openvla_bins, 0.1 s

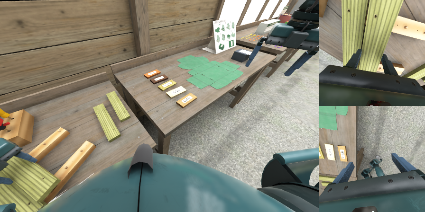R 392 -141 384, -1 67 74, 84 40 -36, 110. L -469 215 358, 0 68 73, 39 -67 63, 58. Base. Camera 503, 0 -68 -73

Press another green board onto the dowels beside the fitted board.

128 128 128 128 128 128 255 128 131 132 129 129 127 100 128 128 128
